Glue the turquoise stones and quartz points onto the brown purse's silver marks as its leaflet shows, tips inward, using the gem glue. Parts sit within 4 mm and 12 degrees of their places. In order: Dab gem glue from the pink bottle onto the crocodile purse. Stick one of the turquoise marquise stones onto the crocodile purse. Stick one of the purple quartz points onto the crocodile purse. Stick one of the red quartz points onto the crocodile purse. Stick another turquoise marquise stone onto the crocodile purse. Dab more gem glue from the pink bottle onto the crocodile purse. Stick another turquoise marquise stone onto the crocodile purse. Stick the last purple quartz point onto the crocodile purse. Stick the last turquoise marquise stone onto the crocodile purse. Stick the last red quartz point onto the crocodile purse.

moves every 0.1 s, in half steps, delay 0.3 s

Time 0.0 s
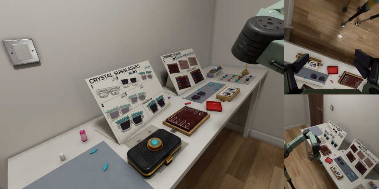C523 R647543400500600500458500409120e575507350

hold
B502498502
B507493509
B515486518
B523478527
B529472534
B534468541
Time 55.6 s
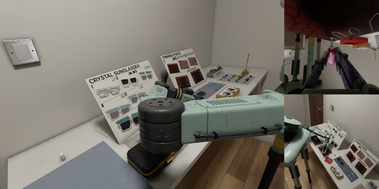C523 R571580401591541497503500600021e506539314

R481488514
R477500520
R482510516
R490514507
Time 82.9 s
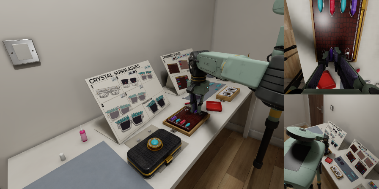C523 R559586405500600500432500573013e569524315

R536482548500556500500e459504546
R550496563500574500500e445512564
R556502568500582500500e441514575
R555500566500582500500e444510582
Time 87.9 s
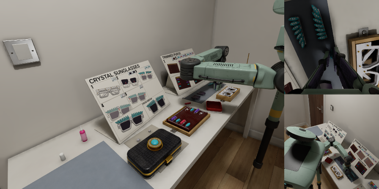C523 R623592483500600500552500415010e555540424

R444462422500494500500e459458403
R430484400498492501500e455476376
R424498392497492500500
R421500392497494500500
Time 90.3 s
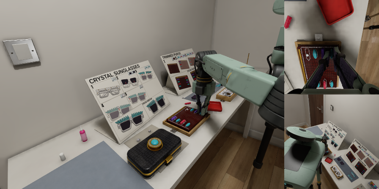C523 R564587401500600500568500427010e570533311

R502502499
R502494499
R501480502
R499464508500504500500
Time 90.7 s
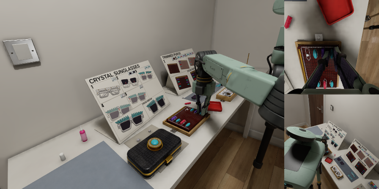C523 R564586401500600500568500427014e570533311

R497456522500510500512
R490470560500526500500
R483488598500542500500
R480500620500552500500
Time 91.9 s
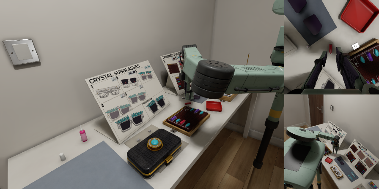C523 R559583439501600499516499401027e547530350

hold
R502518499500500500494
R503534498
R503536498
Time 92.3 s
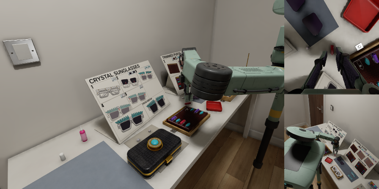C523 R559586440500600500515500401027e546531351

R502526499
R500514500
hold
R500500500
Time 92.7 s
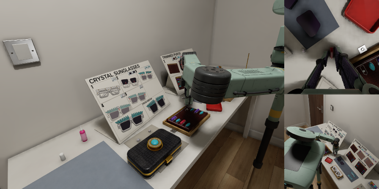C523 R559592440500600500515500401021e546534350

R499500498500500500497
hold
R500500500500500500488
hold
hold
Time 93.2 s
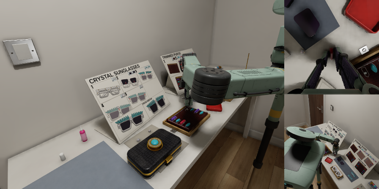C523 R559593440500600500515500401020e546535350

hold
hold
R500500500500500500497
hold
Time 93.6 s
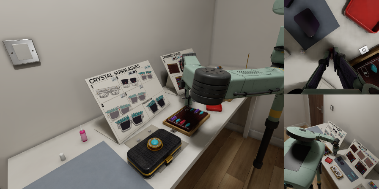C523 R559593440500600500515500401010e546535350

hold
R498470497500498500500
R497442490500494500500
R490432467500478500500
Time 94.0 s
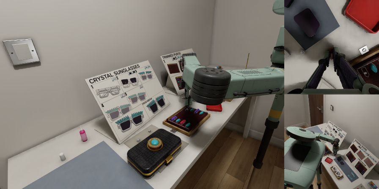C523 R559593440500600500515500401010e546535350

R481440442500460500500
R471464412500440500500
R466490395500430500500
R472516413499440498500
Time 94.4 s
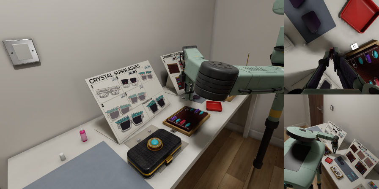C523 R558582435500600500526500403010e548530347

R482536443499460498500
R491542474497482500500
R496534491498494501500
R500518500
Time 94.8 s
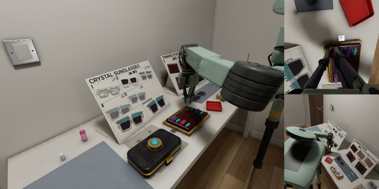C523 R552581416500600501565500424010e558528328

hold
R500504500
hold
R500504500500500500503
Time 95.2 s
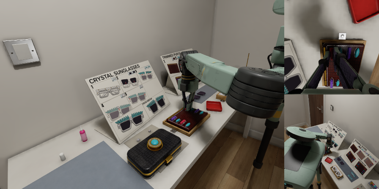C523 R551586414500600500569500427010e560530324

hold
R500502500
R502492499e498506501
R502476499e500496503
R502454499
R501438492
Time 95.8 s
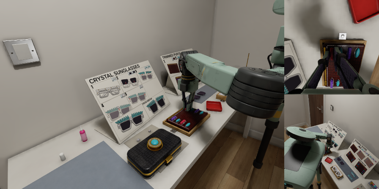C523 R551586414500600500569500427013e560530324

R502424473
R504418449500500500540
R508430421499500498540e570452437
R512444406499500498540e585462426
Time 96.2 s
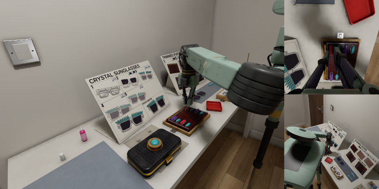C523 R551578413500600500569500427013e561527324

R511460414499500498540e577476439
R506472435499500498540e569470455
R502488466500502500540e543474480
R500496487500500500540e516488495
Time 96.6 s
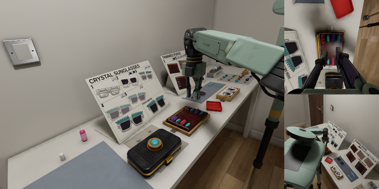C523 R553563399499600500569501427028e573519312

R500500497499500498540e503496500
R500500500499500498540
R500500500500500500540
R500500500500500500539
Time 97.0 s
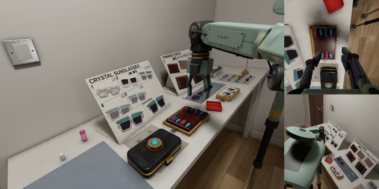C523 R554559390500600501568501427064e583516306

hold
hold
hold
hold
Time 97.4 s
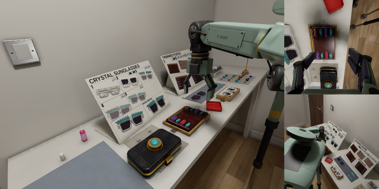C523 R554559390500600500568500427099e583515306

hold
hold
hold
hold
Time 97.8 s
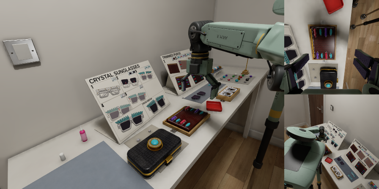C523 R554559390500600500568500427120e583515306

hold
hold
hold
hold
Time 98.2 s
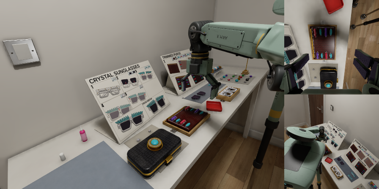C523 R554559390500600500568500427120e583515306

hold
hold
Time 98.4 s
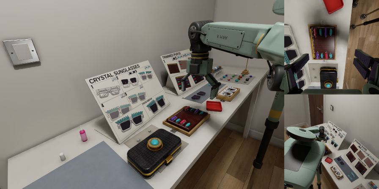C523 R554559390500600500568500427120e583515306

hold
hold
hold
hold
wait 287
done
